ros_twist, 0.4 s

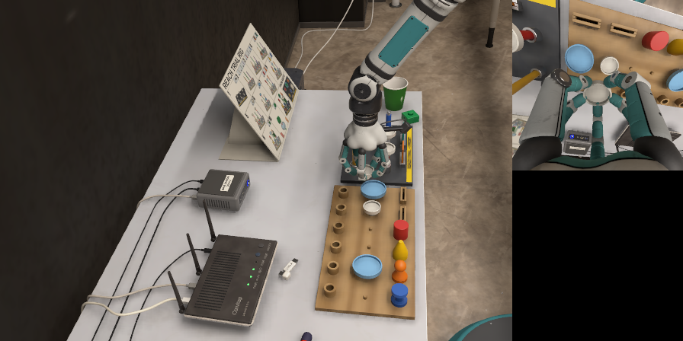R 533 -53 136, 0 1 -100, 67 75 0, 38, tips 0 -28 145, 26 -8 146, 16 22 145, -16 22 146, -26 -8 146. Base. Camera 464 1168 1087, 22 -76 -61, -97 -20 -10

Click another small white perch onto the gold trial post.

twist: {linear: {x: 0.046, y: -0.190, z: 0.106}, angular: {x: 0.00, y: 0.00, z: 0.00}}
gripper: {position: 0.024}
thumb: {thumb_x: 0.000, thumb_y: 0.000, thumb_z: 0.000}
index: {index_x: 0.000, index_y: 0.000, index_z: 0.000}
middle: {middle_x: 0.000, middle_y: 0.000, middle_z: 0.000}
ring: {ring_x: 0.000, ring_y: 0.000, ring_z: 0.000}
little: {little_x: 0.000, little_y: 0.000, little_z: 0.000}
cmd_vel: {linear: {x: 0.000, y: 0.000}, angular: {z: 0.000}}
